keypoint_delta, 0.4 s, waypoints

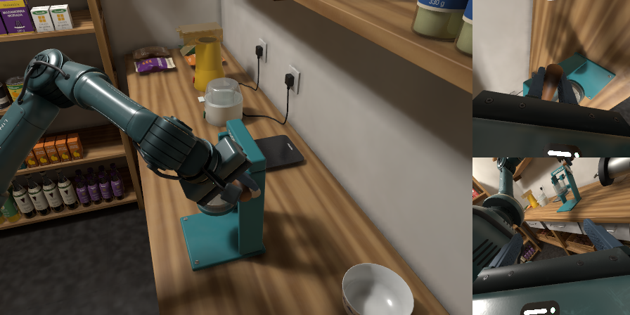R -426 486 23, 43 7 90, 85 29 -43, 110. L 10 432 481, 52 77 38, -75 62 -23, 24. Camera 1625, -1 60 80, 100 1 0

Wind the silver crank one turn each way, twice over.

R500500500500500500500500500 L471578493510489504477518494
